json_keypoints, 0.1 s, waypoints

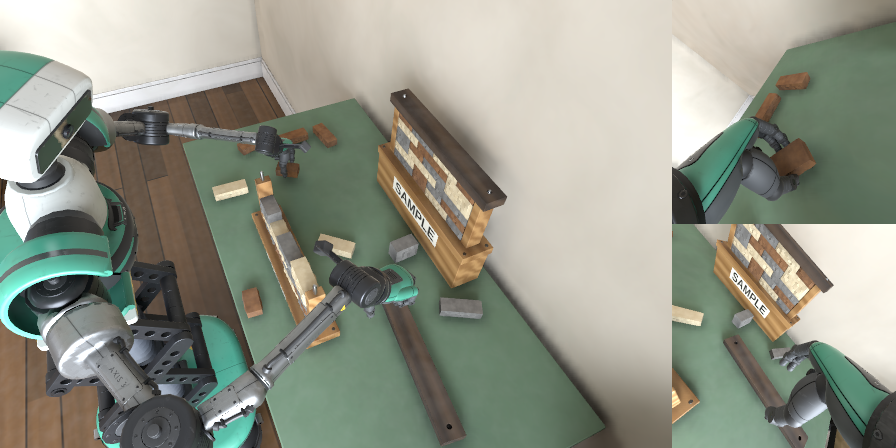R 547 -347 1039, 1 0 -100, 95 30 0, 65, tips 15 7 125, 24 86 126, 6 86 125, -10 40 66, -21 39 59. L 546 284 852, 0 0 -100, -54 -84 0, 38, tips 15 -19 124, 24 -71 125, 6 -71 125, -10 -40 60, -21 -40 54. Base. Camera 277 -719 1837, 25 58 -78, 92 -40 0
{"right": {"points": [546.6, -346.7, 1158.9, 506.8, -359.8, 1038.7, 587.7, -334.6, 1039.0], "thumb": [15.5, 6.6, 124.7], "index": [24.0, 86.5, 125.7], "middle": [6.5, 86.2, 125.3], "ring": [-9.6, 40.3, 65.8], "little": [-21.4, 39.3, 59.3]}, "left": {"points": [546.3, 284.3, 972.5, 530.9, 259.4, 852.6, 562.0, 308.0, 852.4], "thumb": [15.3, -18.6, 124.4], "index": [23.9, -71.3, 125.4], "middle": [5.8, -71.2, 125.2], "ring": [-9.9, -40.3, 59.7], "little": [-21.1, -39.8, 53.9]}, "base": [0.0, 0.0, 0.000]}

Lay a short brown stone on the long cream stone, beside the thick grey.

{"right": {"points": [547.1, -347.0, 1158.3, 507.1, -360.5, 1038.2, 588.1, -335.4, 1038.4], "thumb": [14.8, 6.6, 124.7], "index": [24.1, 86.8, 125.6], "middle": [6.4, 85.9, 125.3], "ring": [-9.9, 40.0, 65.2], "little": [-21.2, 39.6, 58.4]}, "left": {"points": [545.5, 208.0, 1032.5, 529.9, 192.9, 912.5, 561.8, 222.2, 912.5], "thumb": [19.0, -55.9, 111.6], "index": [21.7, -51.6, 120.0], "middle": [5.2, -51.6, 117.9], "ring": [-9.9, -41.7, 56.5], "little": [-21.1, -40.3, 51.8]}, "base": [0.1, 0.1, 0.000]}
